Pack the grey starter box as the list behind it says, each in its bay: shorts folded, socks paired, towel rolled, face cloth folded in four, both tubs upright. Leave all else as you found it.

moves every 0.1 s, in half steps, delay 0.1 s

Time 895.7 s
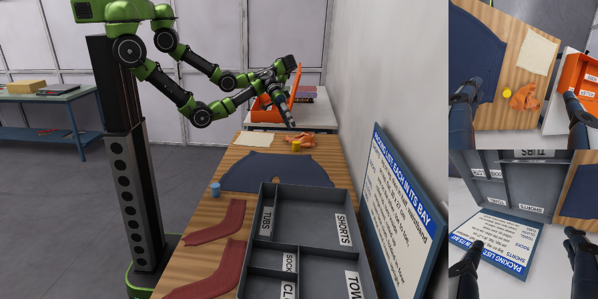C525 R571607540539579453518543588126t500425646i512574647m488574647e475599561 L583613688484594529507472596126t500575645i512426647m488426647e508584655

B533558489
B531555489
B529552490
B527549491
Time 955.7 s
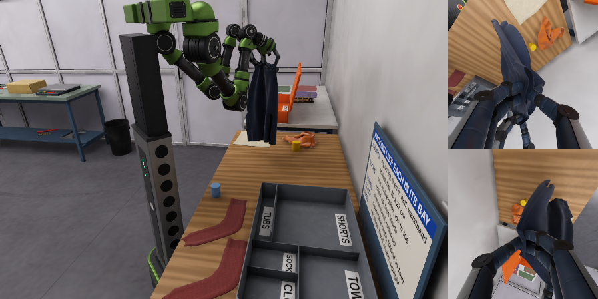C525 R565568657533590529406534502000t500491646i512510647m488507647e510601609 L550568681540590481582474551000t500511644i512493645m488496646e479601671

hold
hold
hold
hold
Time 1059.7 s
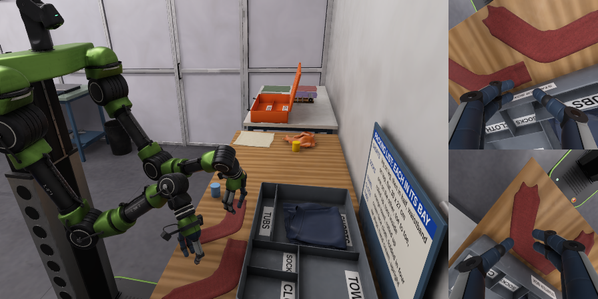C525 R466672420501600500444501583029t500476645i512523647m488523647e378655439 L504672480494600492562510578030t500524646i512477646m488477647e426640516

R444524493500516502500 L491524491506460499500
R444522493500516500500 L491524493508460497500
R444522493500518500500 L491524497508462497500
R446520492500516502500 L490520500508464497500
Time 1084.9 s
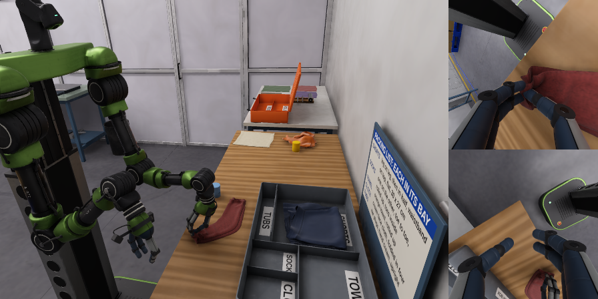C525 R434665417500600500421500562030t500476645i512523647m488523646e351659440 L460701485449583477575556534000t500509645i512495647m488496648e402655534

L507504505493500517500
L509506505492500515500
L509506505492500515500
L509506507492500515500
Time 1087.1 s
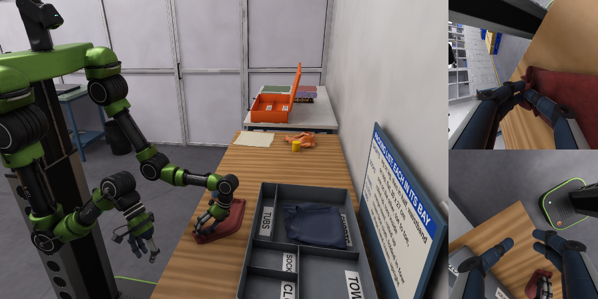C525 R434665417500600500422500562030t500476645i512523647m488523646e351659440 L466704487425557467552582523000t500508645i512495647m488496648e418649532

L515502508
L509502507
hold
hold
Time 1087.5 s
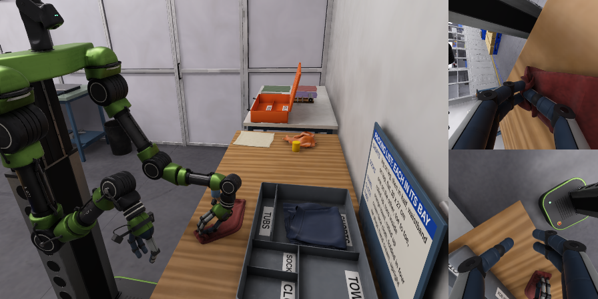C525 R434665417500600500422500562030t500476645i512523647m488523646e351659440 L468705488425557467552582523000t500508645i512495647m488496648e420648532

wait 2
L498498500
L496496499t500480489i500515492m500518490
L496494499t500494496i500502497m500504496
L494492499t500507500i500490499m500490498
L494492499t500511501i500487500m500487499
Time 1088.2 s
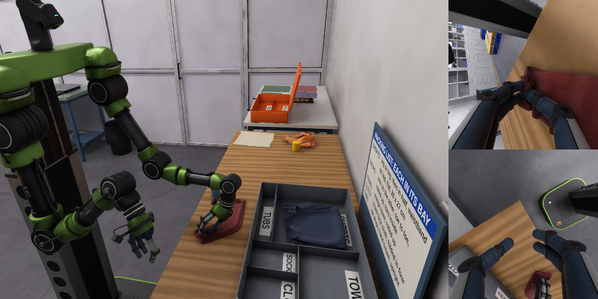C525 R434665417500600500422500562030t500476645i512523647m488523646e351659440 L468705488425557467552582523000t500508644i512493647m488494648e420648532

L494492499t500513501i500487500m500486499
L494494499t500508501i500492501m500492500
L496494499t500502500i500498500m500497500
hold
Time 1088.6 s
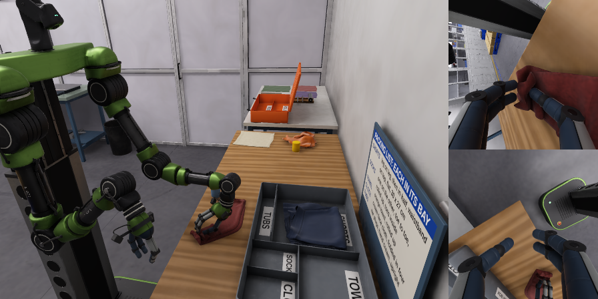C525 R434665417500600500422500562030t500476645i512523647m488523646e351659440 L467703488425558467553582523022t500520645i512481646m488481646e419649532

hold
Lm500501500
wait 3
L505492503t500509500i500491500m500491500
L511486508501500496500t500511500i500489500m500489500
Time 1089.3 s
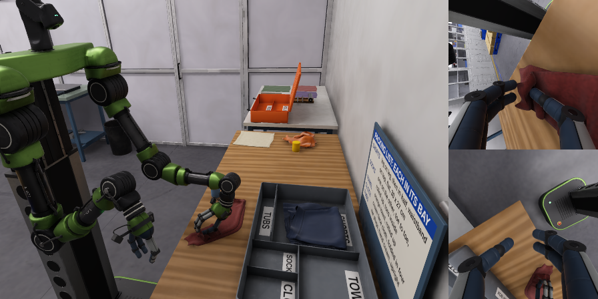C525 R434665417500600500422500562030t500476645i512523647m488523646e351659440 L467703488425557467552582523021t500519645i512481646m488482646e419648532

L522478511505500491500
L524474512508500487500i500495500
L518470509511500478500
L505470503513500470500
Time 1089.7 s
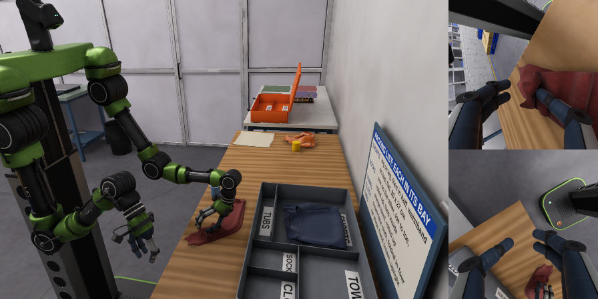C525 R434665417500600500422500562030t500476645i512523647m488523646e351659440 L471700490429563469557578526041t500530645i512471647m488472646e419648532

L494470499515500465500
L490472498515500463500
L490472498515500463500
L489474496517500465500
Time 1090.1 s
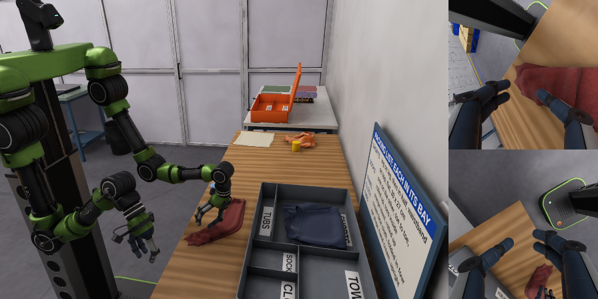C525 R434665417500600500422500562030t500476645i512523647m488523646e351659440 L471695490444579475572561532042t500530645i512471647m488471646e410652533

L489476496517500465500
L487480496517500465500
L485488496516500463500
L483494495516500463500
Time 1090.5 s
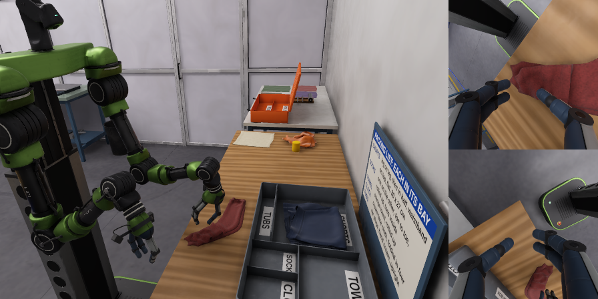C525 R434665417500600500422500562030t500476645i512523647m488523646e351659440 L470691489463592484583540538042t500530645i512471647m488471646e402655533

L483498495515500463500
L483500495515500463500
L483500495517500465500
L483500493517500465500
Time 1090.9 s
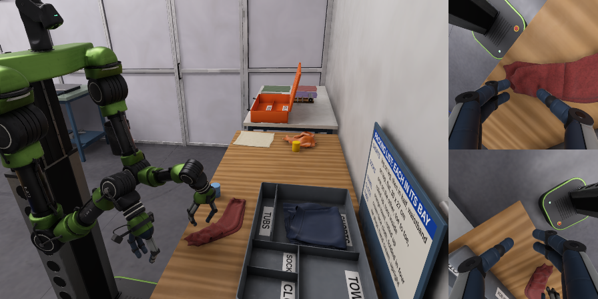C525 R434665417500600500422500562030t500476645i512523647m488523646e351659440 L468691488486599493590516541042t500530645i512471647m488471646e393657535

L485502492516500463500
L483502495516500463500
L483502495516502463500
L483500495515502463500
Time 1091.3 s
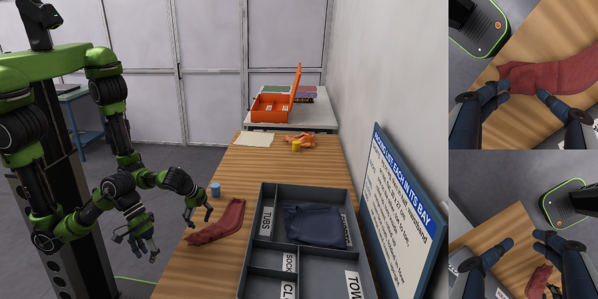C525 R434665417500600500421500562030t500476645i512523647m488523646e351659440 L466692487508600504591491541042t500530645i512471647m488471646e386659538

L483502495513500466500
L485500494513500470500
L487502496510500476500
L491502497507500483500
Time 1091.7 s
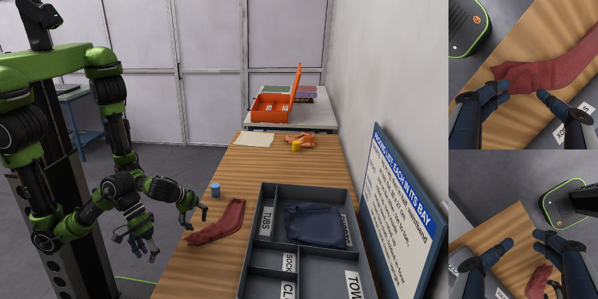C525 R434665417500600500422500562030t500476645i512523647m488523646e351659440 L464692486528595512587469539042t500530645i512471647m488471646e382659541

L496502499504500489500
L498500500
hold
hold
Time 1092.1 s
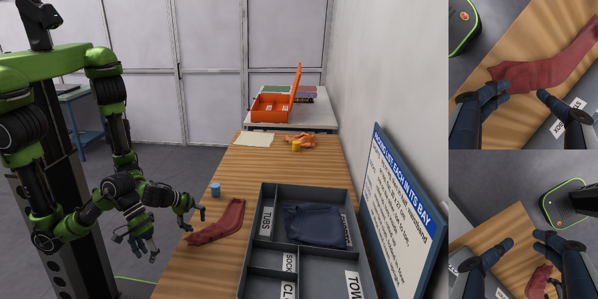C525 R434665417500600500422500562030t500476645i512523647m488523646e351659440 L463692486534593515585463538042t500530645i512471647m488471646e382659542

L496502501499500504500
L496504499496500511500t500497500i500503500m500503500
L495508495491500518500t500501500i500501500m500499500
L495512493488500524500t500497500i500503500m500502500
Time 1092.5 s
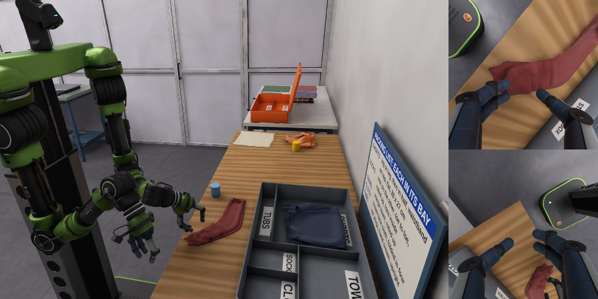C525 R434665417500600500422500562030t500476645i512523647m488523646e351659440 L463693485529595513587468539040t500529645i512472647m488472646e382659541

L493514491487500530500t500500501i500499500m500500501
L493516491485500535500
L492518489484500537500t500501500i500499500
L492520489484500537500
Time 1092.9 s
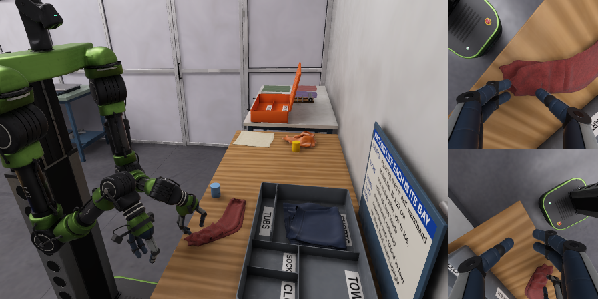C525 R434665417500600500422500562030t500476645i512523647m488523646e351659440 L461696483509599504591490541040t500529646i512472647m488472647e385659539

L494522489485500535500m500500499
L495526493487500530500
L497532496490500524500
L498536498493500517500
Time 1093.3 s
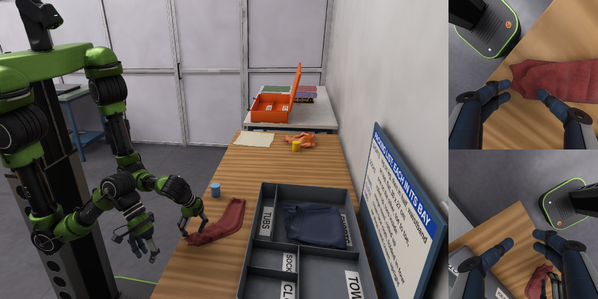C525 R434665417500600500422500562030t500476645i512523647m488523646e351659440 L460701481490599496591511541040t500529645i512472647m488472646e389658536

L498532500494500511500
L498524502495500507500
L498514502
hold
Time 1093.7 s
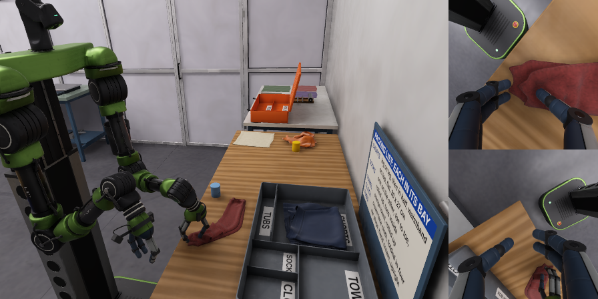C525 R434665417500600500422500562030t500476645i512523647m488523646e351659440 L460706481484598493590518540040t500529645i512472647m488472646e390658536

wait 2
L496498501
L494498501
L490500502
L486500500
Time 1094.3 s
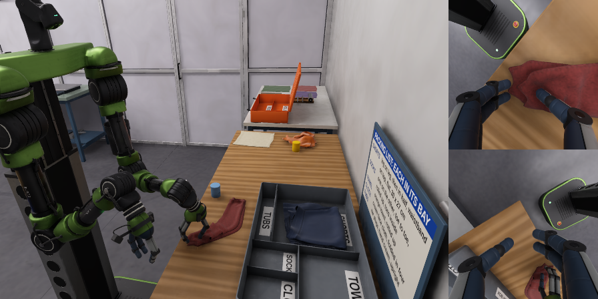C525 R434665417500600500421500562030t500476645i512523647m488523646e351659440 L459706481484598493590518540040t500529645i512472647m488472646e389658537

L482500501
L480498501
L480498501
L480498499
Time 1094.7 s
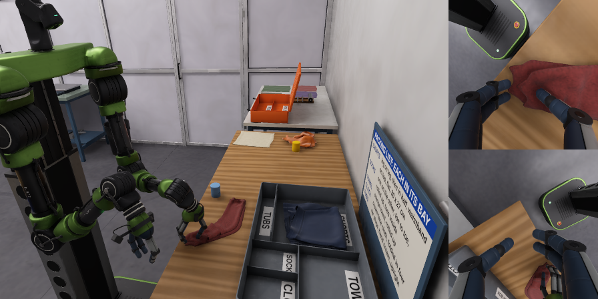C525 R434665417500600500421500562030t500476645i512523647m488523646e351659440 L457706481484598493590517540040t500529645i512472647m488472646e388658538

L482500501
L484500500
L486500500
L488500500
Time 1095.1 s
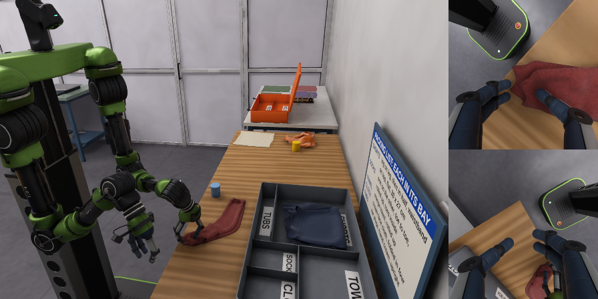C525 R434665417500600500421500562030t500476645i512523647m488523646e351659440 L454706481484598493590518540040t500529645i512472647m488472646e386659539

Lt500499500
hold
hold
L498496500t500499501
L498492502t500500501
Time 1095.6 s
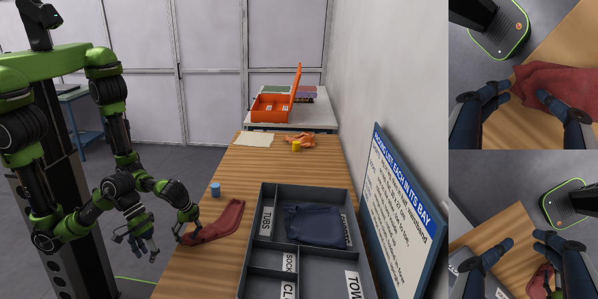C525 R434665417500600500422500562030t500476645i512523647m488523646e351659440 L453706481484598493590518540040t500529645i512472647m488472646e386659539

L494492503
L490496504
L487498506t500500499
L487498506
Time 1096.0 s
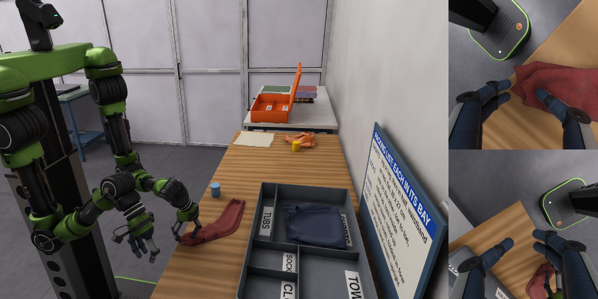C525 R434665417500600500422500562030t500476645i512523647m488523646e351659440 L452705481484598493590518540040t500529646i512472647m488472646e385659540

L485498506
L485500506
L485500506
L487498506
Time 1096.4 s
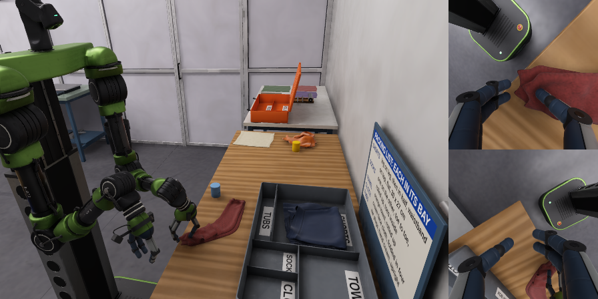C525 R434665417500600500422500562030t500476645i512523647m488523646e351659440 L449705482484598493590518540040t500529645i512472647m488472646e383659542

L490498504
hold
hold
hold
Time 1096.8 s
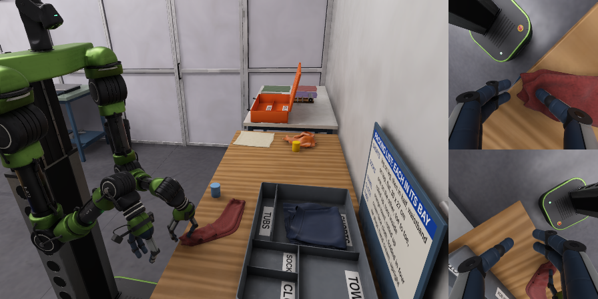C525 R434665417500600500422500562030t500476645i512523647m488523646e351659440 L448705483484598493590518540040t500529645i512472647m488472646e383659542

L498502500503500491500
L496506501508500485500
L494508499509500480500
L496508499511500478500
L496508499508500476500
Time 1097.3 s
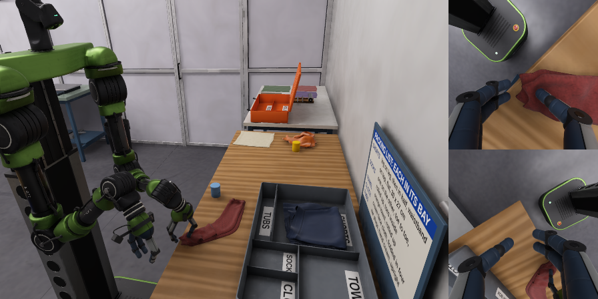C525 R434665417500600500422500562030t500476645i512523647m488523646e351659440 L448706483493600497591508541040t500529645i512472647m488472646e381659544

L498506498509500478500
L496504499506500485500
L498502500
hold
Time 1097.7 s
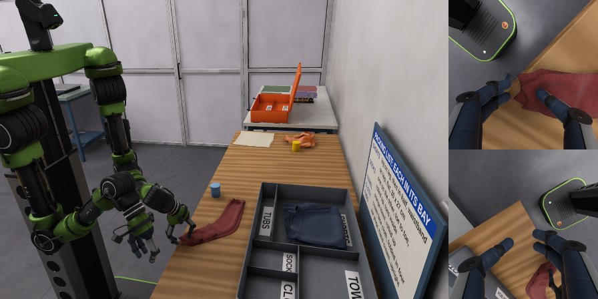C525 R434665417500600500422500562030t500476645i512523647m488523646e351659440 L448708482504600502591495541040t500529645i512472647m488472646e380659545

hold
hold
L500498502t500496500i500505500m500504500
L502500502
L505500503t500496500i500505500m500504500
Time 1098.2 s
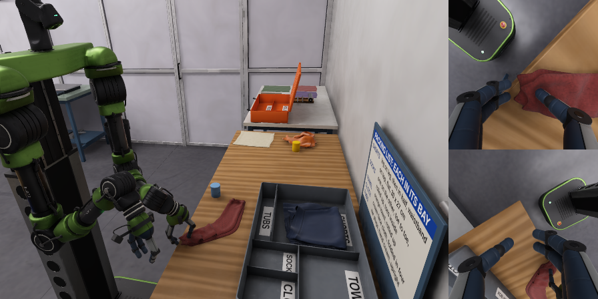C525 R434665417500600500422500562030t500476645i512523647m488523646e351659440 L448708483505600502591495541035t500526645i512475647m488475646e380659545

L505500503502500498500t500496500i500505500m500504500
Lt500496500i500505500m500504500
L503500504t500496500i500505500m500504500
L505500503t500496500i500505500m500504500
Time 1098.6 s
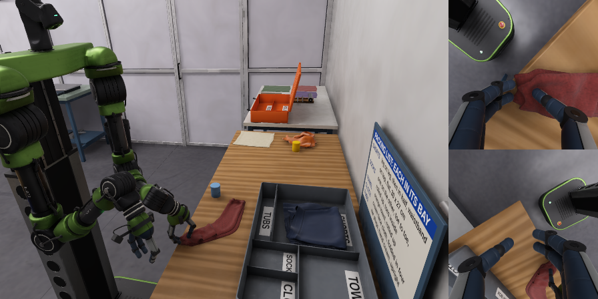C525 R434665417500600500422500562030t500476645i512523647m488523646e351659440 L449708483506600503591494541025t500522645i512480647m488479646e380659545

L505500503500500498500t500496500i500505500m500504500
L505500503t500496500i500505500m500504500
L503500504t500496500i500505500m500504500
L503500504t500496500i500505500m500504500
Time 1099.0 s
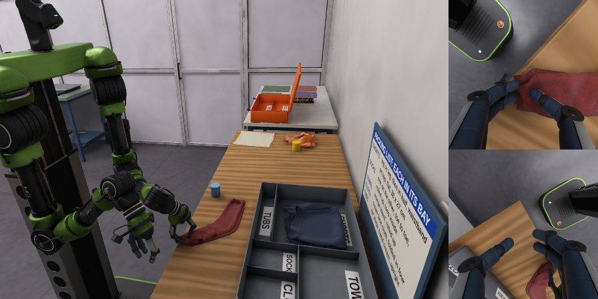C525 R434665417500600500421500562030t500476645i512523647m488523646e351659440 L450708484506600503591493541016t500518645i512486647m488483646e380659545

L505500503502500498500t500496500i500505500m500504500
L505500503t500496500i500505500m500504500
L505500503t500496500i500505500m500504500
L505500503t500496500i500505500m500504500
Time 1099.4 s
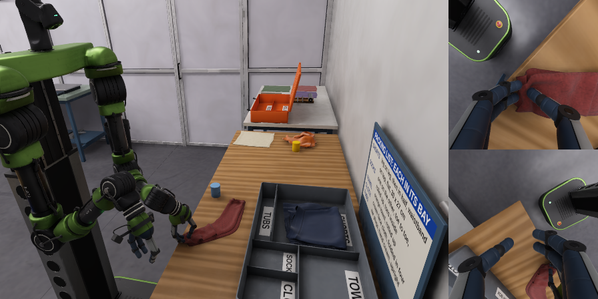C525 R434665417500600500422500562030t500476645i512523647m488523646e351659440 L451708484507600503591492541007t500513645i512491647m488488646e380659544

L505500503t500495500i500506499m500504500
Li500506499m500504500
Lt500495500i500506499m500504500
Lt500495500i500506500m500505500
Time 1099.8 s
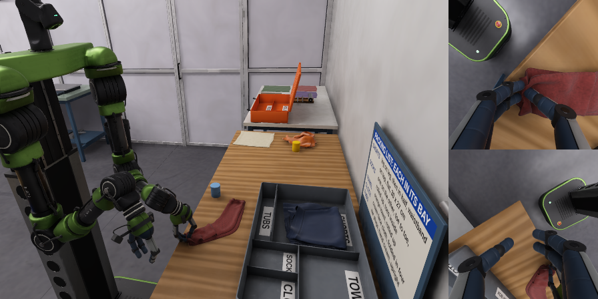C525 R434665417500600500421500562030t500476645i512523647m488523646e351659440 L452708484507600503591492541000t500510646i512494647m488491647e380659544

Lt500499500i500506499m500505500
Lm500505500
Li500503498m500506500
Lt500493497i500507497m500504498
Lt500484492i500514493m500510494
Lt500476487i500521489m500516490
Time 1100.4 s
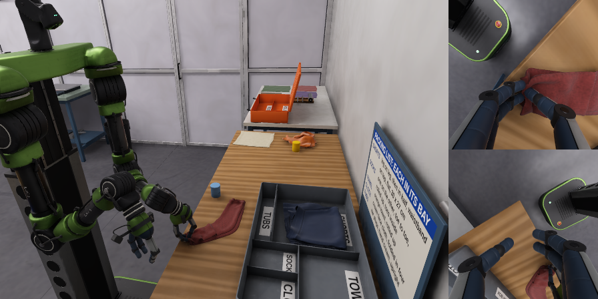C525 R434665417500600500422500562030t500476645i512523647m488523646e351659440 L452708484507600503591492541000t500509646i512496648m488496647e380659544

L500496502499500504500t500473484i500523487m500519489
L505490503495500509500t500474485
L509480505491500518500
L513474508490500524500
L517468507487500530500
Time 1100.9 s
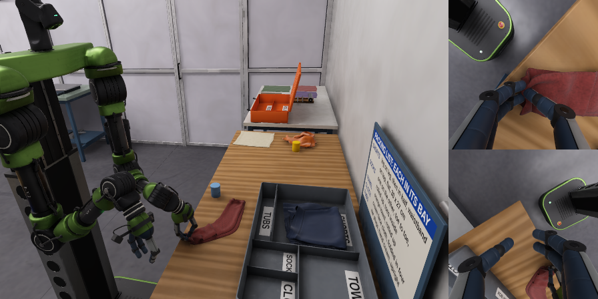C525 R434665417500600500422500562030t500476645i512523647m488523646e351659440 L453706485500600500591500541000t500509645i512496647m488496646e382659543

L522468509485500533500
L524474510485500535500
L526480510485500535500
L528484510483500535500
